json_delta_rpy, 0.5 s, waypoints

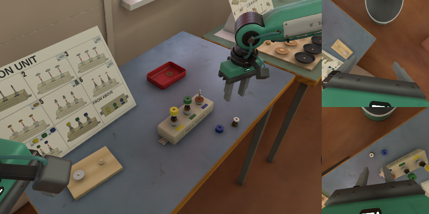R 266 -579 128, 1 -1 -100, 78 63 0, 42. L 536 -39 307, 0 0 -100, 0 100 0, 110. Base. Camera 326 33 636, 20 -70 -69, -97 -24 -3

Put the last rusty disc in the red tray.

{"right": {"position": {"x": 98.8, "y": -29.8, "z": -1.3}, "rotation": {"roll": 0.2, "pitch": 0.2, "yaw": 0.0}}, "left": {"position": {"x": 1.5, "y": -1.2, "z": -0.9}, "rotation": {"roll": 0.1, "pitch": 0.0, "yaw": 0.0}}}
